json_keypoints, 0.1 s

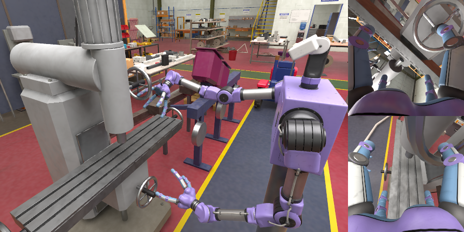R 856 -95 1151, 23 81 -55, 80 -48 -37, 195, tips 0 -110 179, 109 5 179, 0 109 179, -109 0 179. L 599 138 750, 94 -35 5, 8 8 -99, 195, tips 0 110 178, 110 0 179, 0 -110 179, -110 0 179. Camera 178 953 1679, 39 -81 -44, -90 -43 -2
{"right": {"points": [828.3, -191.3, 1216.3, 770.3, -43.0, 1190.8, 941.7, -146.1, 1111.0], "thumb": [0.0, -109.8, 178.8], "index": [109.4, 5.2, 179.0], "middle": [0.0, 109.4, 179.0], "ring": [-109.4, 0.0, 179.0]}, "left": {"points": [486.4, 179.2, 744.5, 607.7, 146.0, 643.5, 589.9, 129.0, 857.5], "thumb": [0.0, 110.1, 178.3], "index": [109.8, 0.0, 178.8], "middle": [0.0, -109.8, 178.8], "ring": [-109.8, 0.0, 178.8]}}

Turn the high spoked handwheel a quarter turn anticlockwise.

{"right": {"points": [814.3, -216.4, 1231.5, 752.8, -68.1, 1216.4, 921.3, -164.2, 1122.7], "thumb": [0.0, -109.6, 178.9], "index": [115.9, 8.2, 175.4], "middle": [0.0, 109.3, 179.0], "ring": [-109.3, 0.0, 179.0]}, "left": {"points": [486.4, 179.1, 744.4, 607.7, 146.0, 643.5, 589.8, 128.9, 857.5], "thumb": [0.0, 109.8, 178.4]}}
